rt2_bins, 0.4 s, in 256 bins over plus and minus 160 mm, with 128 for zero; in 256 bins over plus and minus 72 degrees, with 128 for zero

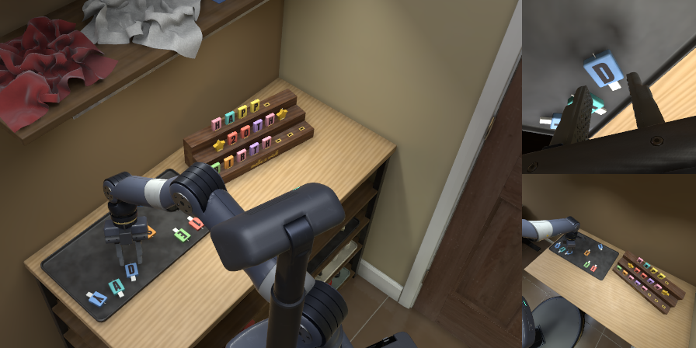R 516 300 52, -35 10 -93, -28 -96 1, 37. Base. Camera -463 421 1461, 59 -31 -74, -42 -91 4

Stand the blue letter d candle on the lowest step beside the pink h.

0 127 132 123 127 127 141 169 128 128 128
